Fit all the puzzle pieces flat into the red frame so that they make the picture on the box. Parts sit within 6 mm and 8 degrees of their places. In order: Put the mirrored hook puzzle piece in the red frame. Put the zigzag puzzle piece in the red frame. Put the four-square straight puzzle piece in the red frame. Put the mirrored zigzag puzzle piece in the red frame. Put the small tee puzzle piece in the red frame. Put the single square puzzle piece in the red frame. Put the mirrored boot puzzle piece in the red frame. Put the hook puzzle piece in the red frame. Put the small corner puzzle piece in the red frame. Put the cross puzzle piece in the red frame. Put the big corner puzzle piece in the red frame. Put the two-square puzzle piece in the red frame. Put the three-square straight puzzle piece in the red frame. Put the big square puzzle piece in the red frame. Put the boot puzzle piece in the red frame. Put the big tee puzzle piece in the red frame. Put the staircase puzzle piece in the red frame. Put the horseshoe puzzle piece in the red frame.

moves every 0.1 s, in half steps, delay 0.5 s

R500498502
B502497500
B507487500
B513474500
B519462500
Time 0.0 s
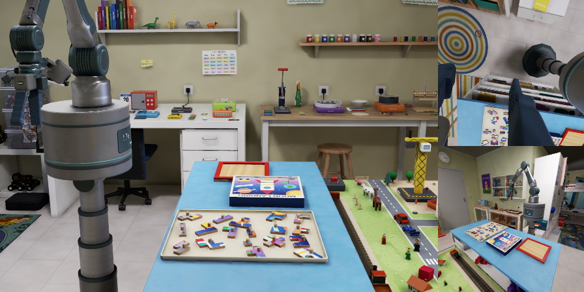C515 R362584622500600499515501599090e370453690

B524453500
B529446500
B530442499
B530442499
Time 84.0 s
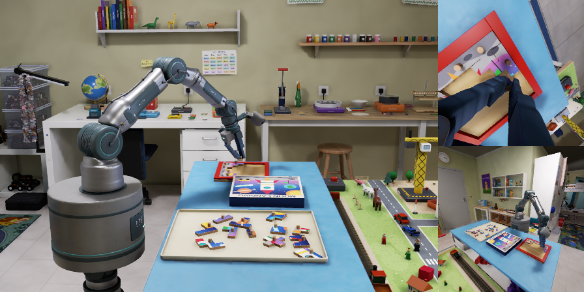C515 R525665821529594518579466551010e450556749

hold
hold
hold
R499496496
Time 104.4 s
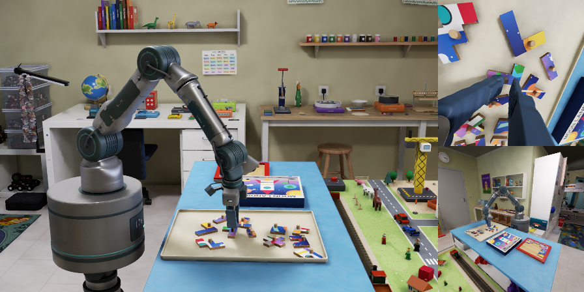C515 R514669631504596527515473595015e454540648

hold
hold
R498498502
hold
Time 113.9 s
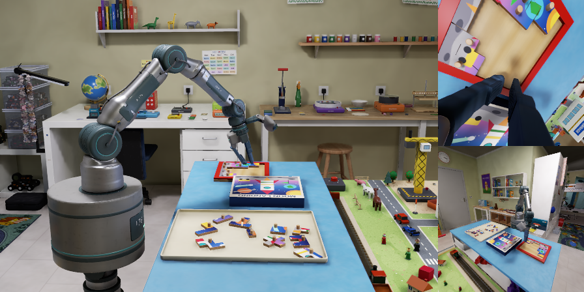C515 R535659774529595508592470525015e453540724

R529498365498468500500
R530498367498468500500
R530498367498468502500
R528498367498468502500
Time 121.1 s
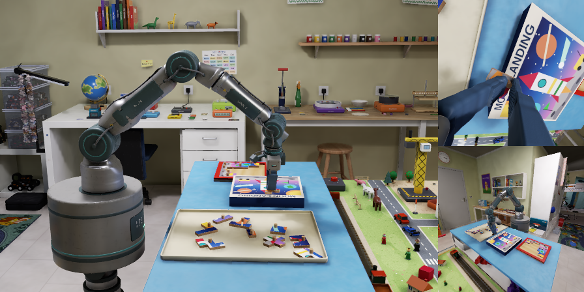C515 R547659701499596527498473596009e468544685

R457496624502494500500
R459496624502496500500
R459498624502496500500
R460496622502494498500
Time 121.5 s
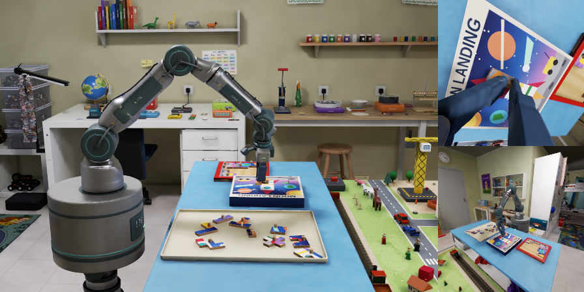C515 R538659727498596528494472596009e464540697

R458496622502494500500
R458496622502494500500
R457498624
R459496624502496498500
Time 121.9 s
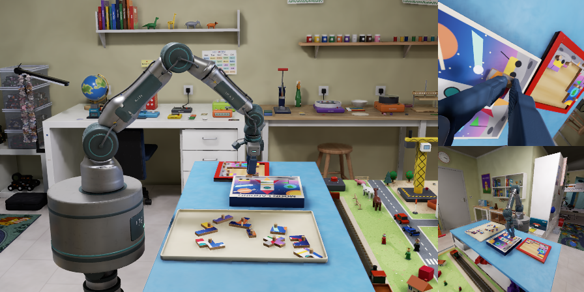C515 R530659752497596528491472596009e461540709

R460498622502494498500
R460500620502494498500
R463508605502496500500
R470516586504496501500
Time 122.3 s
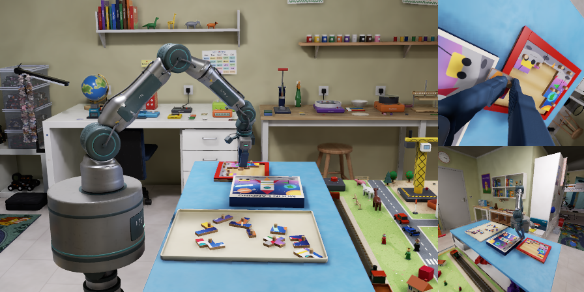C515 R522659778496596528488472595009e457542722

R480524557
R488528536502498498500
R493528515
R497524503
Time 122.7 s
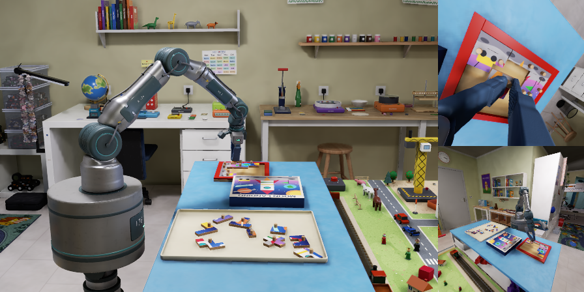C515 R514660802495596528484472595009e454546734

R498514498
R498504498
hold
hold
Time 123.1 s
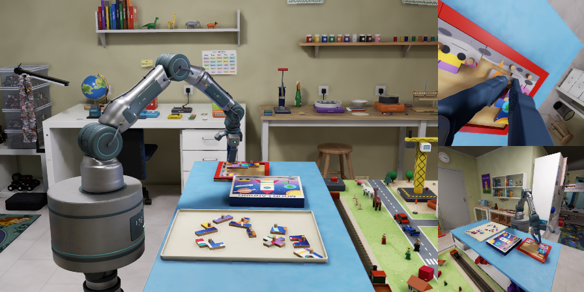C515 R511666811495596529483471594009e455552740

hold
hold
R499496496
hold
hold
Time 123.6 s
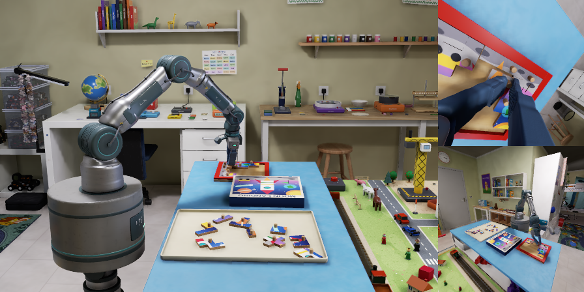C515 R511668811495596529483470594009e455553740

hold
R497500497505500503500
R495504497509500504500
R497508497
R496508499
R496508501
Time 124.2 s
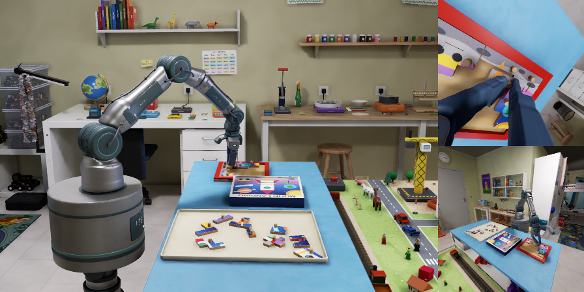C515 R511668810495596529483470594009e455552740

R496508501
R496506499
R498504500
hold
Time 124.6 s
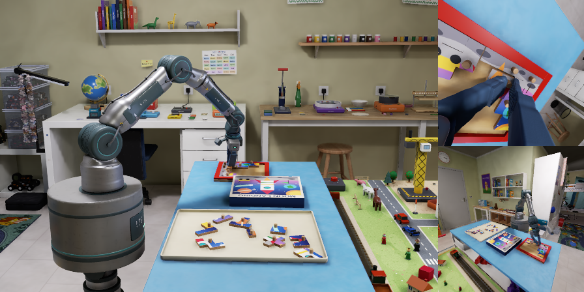C515 R511669810493594533483466593009e456553739

hold
hold
R498498498500500500506
hold
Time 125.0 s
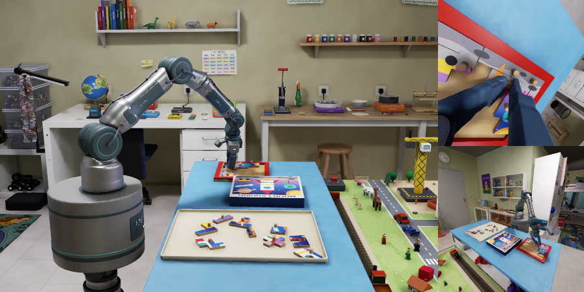C515 R510671811493594533483466593009e457554740

hold
hold
hold
hold
R496496499
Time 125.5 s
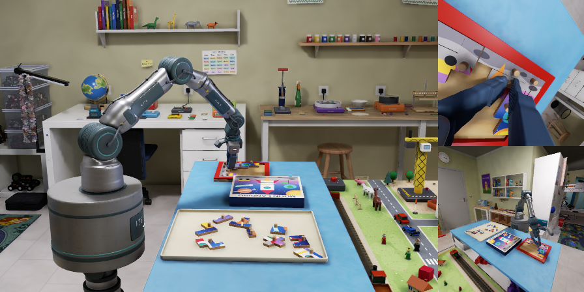C515 R511672811493594533483466593015e457554740

R496490499
R498480500
R498468498
R501458488500498500500
R501452474500494500500
R507454446500490500500
R511460421500488500500
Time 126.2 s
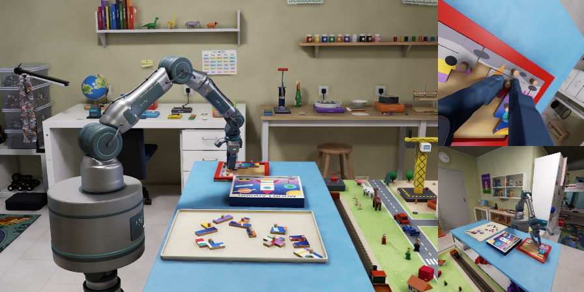C515 R511670811493594533483467593016e456553740

R515472393500486498500
R516484379498484498500
R517494371498484500500
R518498369498484502500
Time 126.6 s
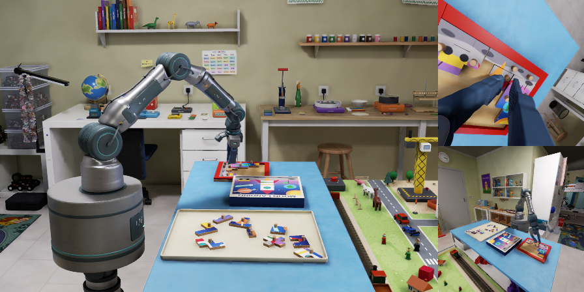C515 R511662806492594532480467592016e455548735

R518498367498484500500
R516496368498484500500
R518496369498484500500
R518498369498482500500
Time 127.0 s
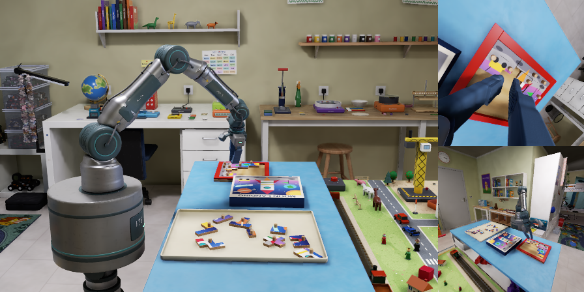C515 R515659783490594532470467589016e456541723

R520498369498482500500
R518498369496484499500
R520498369496484499500
R518498369498484500500
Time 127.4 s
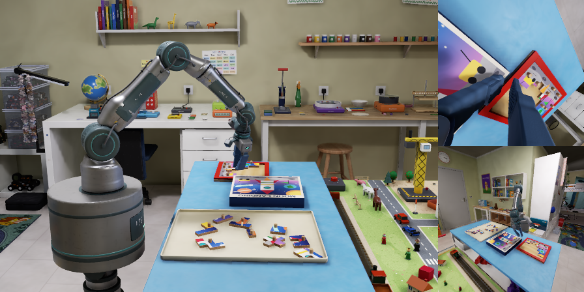C515 R519659757487594530460467586016e458538711

R520498367498484500500
R520498367498484500500
R520498369496484499500
R520498369496482499500
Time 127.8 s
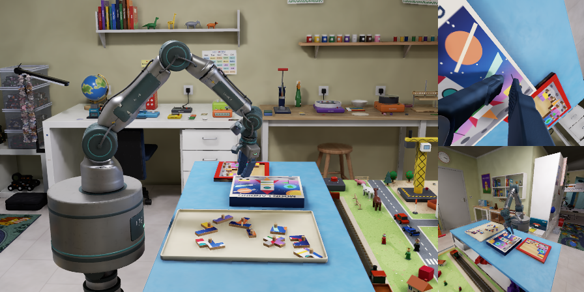C515 R524659730484595528450468581016e461538699

R518500369498482500500
R520498369498484500500
R520498369498484500500
R520498369496484499500
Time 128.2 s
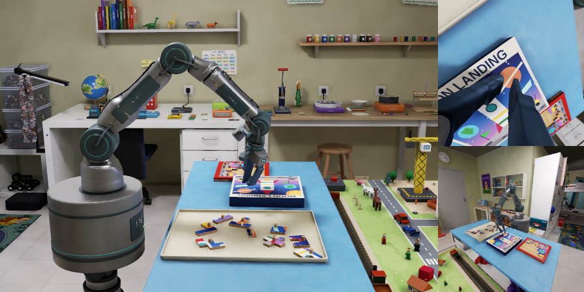C515 R528659704482595525441469575016e464539687

R520500369496484499500
R519500371498484500500
R519500371498484500500
R520498369497482497500
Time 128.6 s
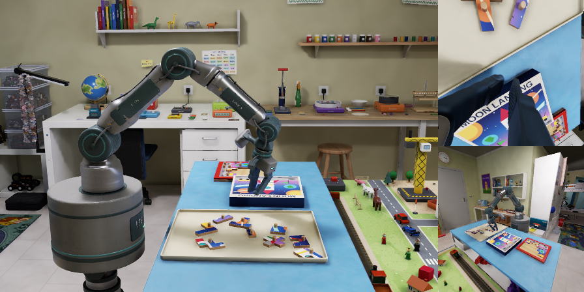C515 R532658678479595523433469567016e468544675

R522498370497482497500
R521500374496484499500
R519510383498484500500
R516518397498484500500
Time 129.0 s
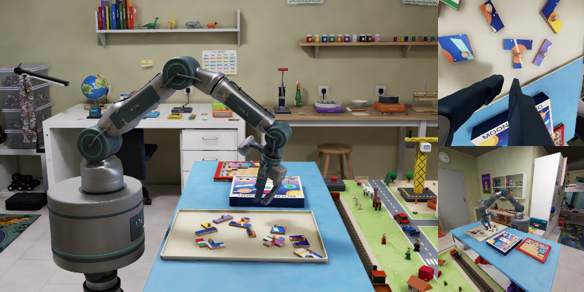C515 R537659651477595520425470559016e471551662

R511530419496484499500
R508536444496488499500
R504532470496490499500
R501522488498492500500
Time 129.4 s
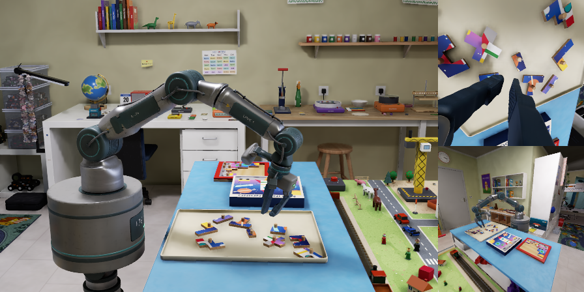C515 R541659625476596516419471550016e475563650

R500510500
hold
R500498502
hold
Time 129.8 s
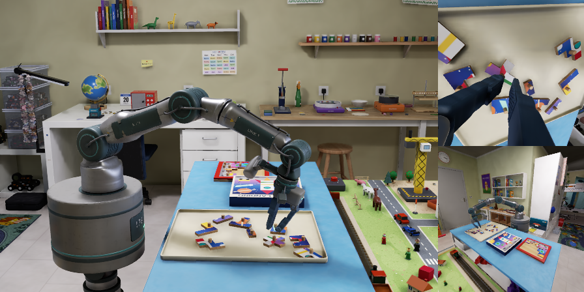C515 R543666612475596513414472543016e478574644

hold
hold
hold
R496498507
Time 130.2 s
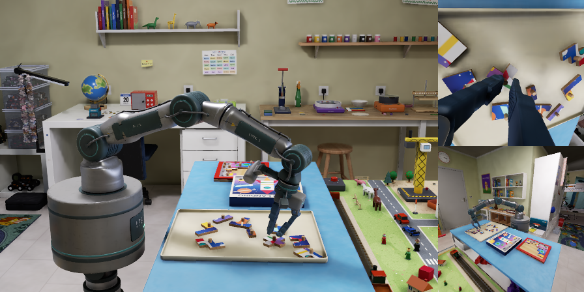C515 R543668612474596512413472541016e478576644

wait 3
R500502502498500498500
R500510502497500497500
R500516502497500497500
R500516502
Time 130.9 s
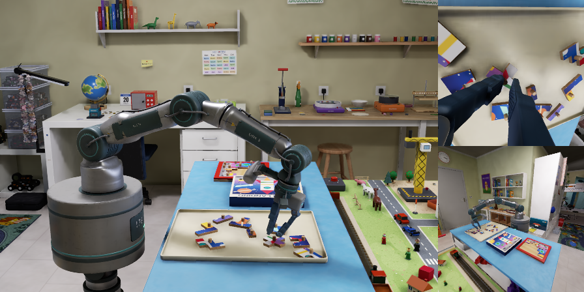C515 R543668612475596512413472541016e478575644

R500514500
R500510500
R498508502
R498504502
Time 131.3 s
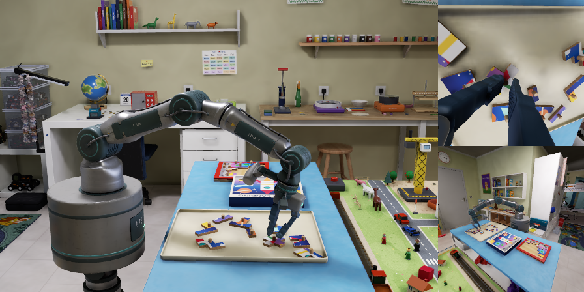C515 R543670612476596510413474542016e478575644

hold
hold
hold
R497498503
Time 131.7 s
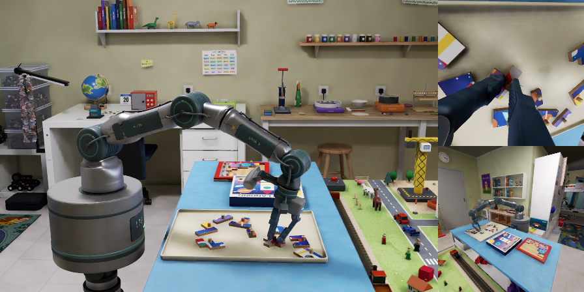C515 R544673612476597510413474542016e479576644

R497500503500500500493
hold
hold
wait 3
R498494502
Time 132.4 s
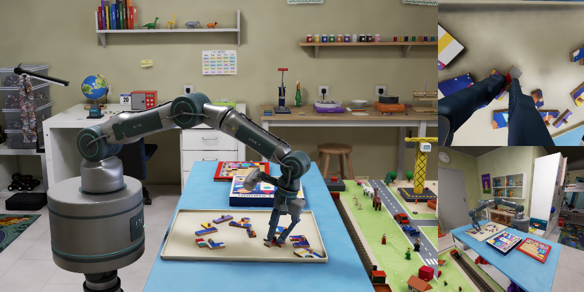C515 R544673612476597510413474542012e479577644

R498488502
R498474502
R497462503
R497452514500502500500
R494448527500506500500
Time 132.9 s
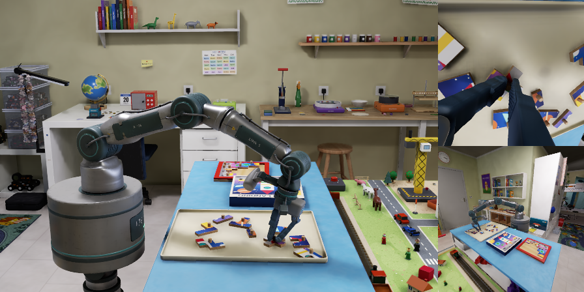C515 R544673612476596511413474542010e479577644

R490450555500508500500
R486456583500512500500
R483472611500514500500
R479484626500514500500
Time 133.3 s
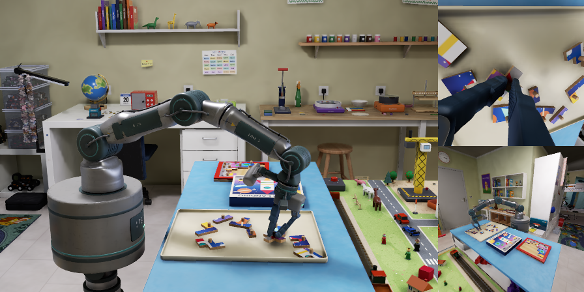C515 R543667613476597511413474542010e478573645

R478494634502516500500
R479494637502516500500
R480496635502516500500
R479496637502516500500
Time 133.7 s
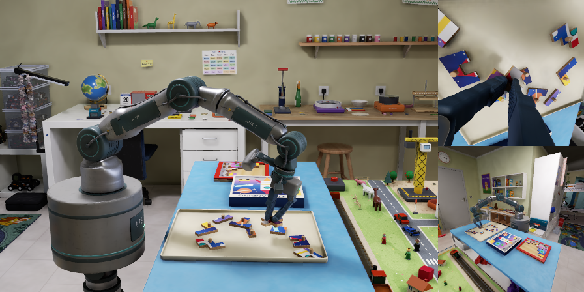C515 R541659627477597512417474549010e474560653

R478498634502516500500
R478498634502516500500
R478498634502516500500
R478496632502516500500
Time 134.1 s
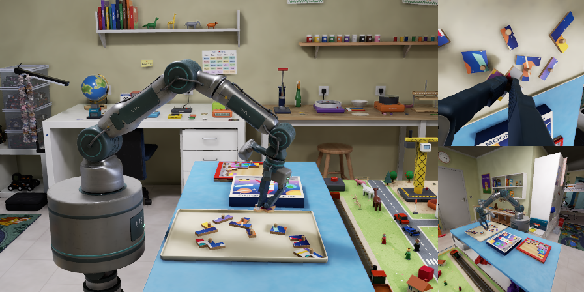C515 R537659654478597515422474557010e471549666

R478496632502516498500
R480496633504516499500
R480498633504516501500
R480498633502516500500
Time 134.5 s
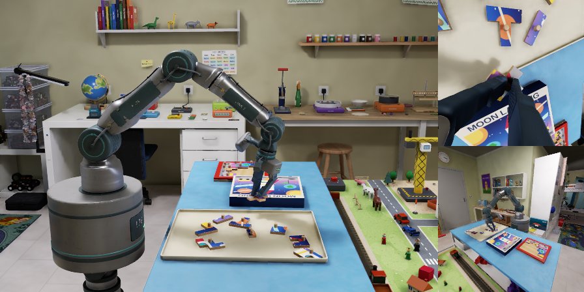C515 R533659682480596517430474566010e467543678

R480498633502516500500
R480496633502516498500
R480498633502516498500
R478498632502516498500
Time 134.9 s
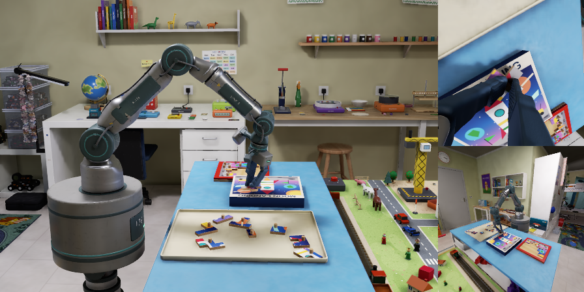C515 R528659708482596520437473573010e464540690

R480498633502516500500
R480496631504516501500
R480496631504516501500
R480496631502516498500
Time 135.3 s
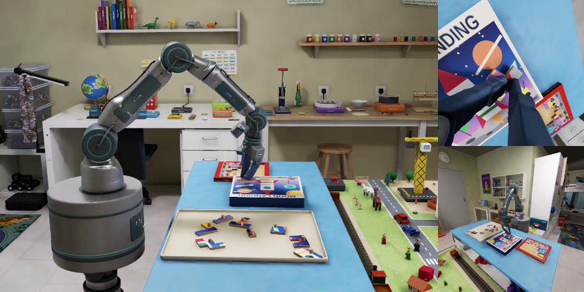C515 R524659735485596522446473580010e461539703

R480498631502516498500
R481502629502516498500
R485510611502516498500
R486516593502514498500
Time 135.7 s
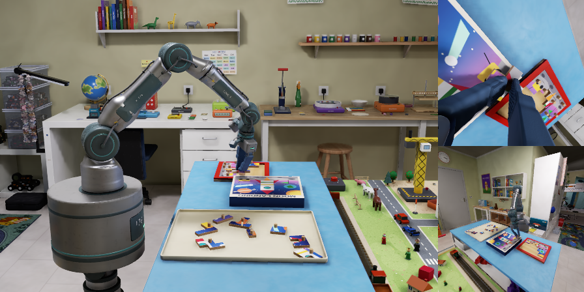C515 R520659762486596525456472585010e459540715

R491524563504510501500
R494528540504506501500
R497528516502504498500
R497524503
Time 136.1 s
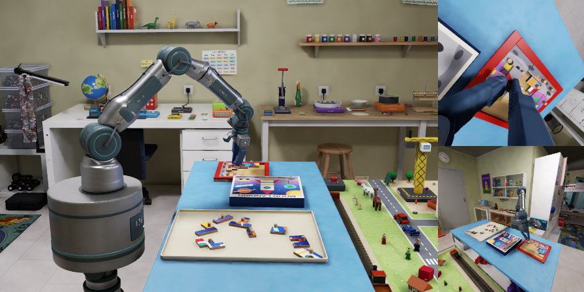C515 R516660788490596526465472590010e457545728

R498514498
hold
hold
hold
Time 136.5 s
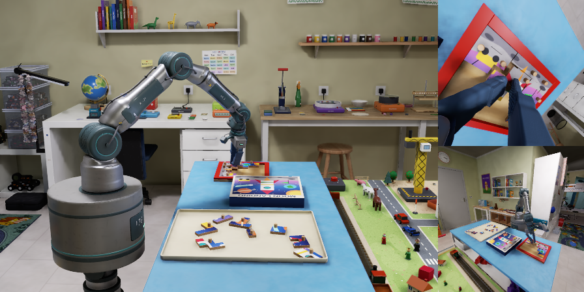C515 R515666798491596527470471591010e458550733

hold
hold
R497496495
hold
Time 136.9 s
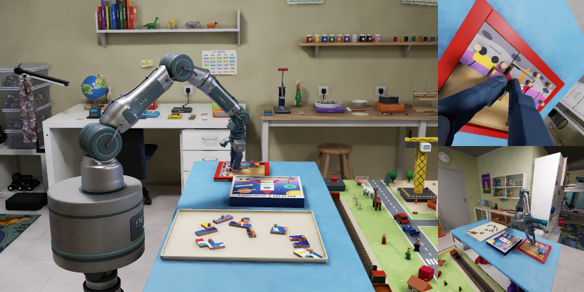C515 R515668798491596528470471591010e458551734

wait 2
R498500498500498500500
R499504496
R499504496500498500500
R498502498
R496504499
R496506499
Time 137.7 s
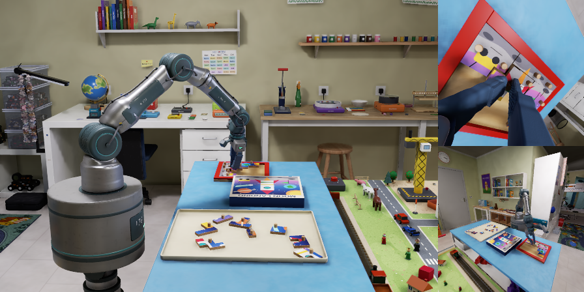C515 R515668797491596528470471591010e458551734

R496508499
R496506499
R496504499
R498502500
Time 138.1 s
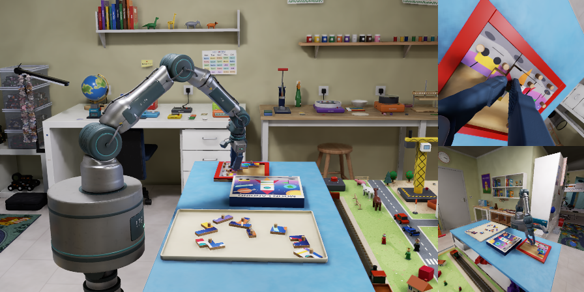C515 R515669797491596528469471591010e459551734

R498500498
hold
hold
R498498500500500500505
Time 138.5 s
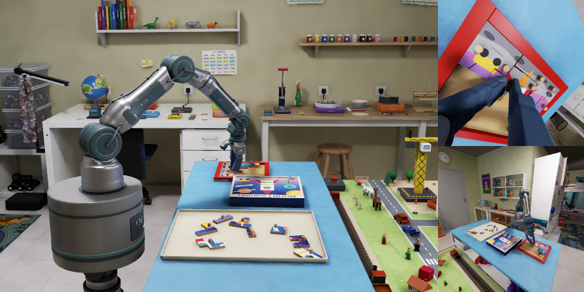C515 R515671797491596527469471591010e459552734

hold
hold
hold
hold
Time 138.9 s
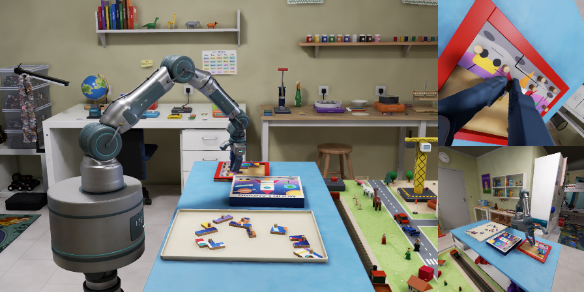C515 R515672797491596528469471591010e459552734

hold
R498494498
R498490498
R498480500
R497470497
R496458489500502500500
R493454474
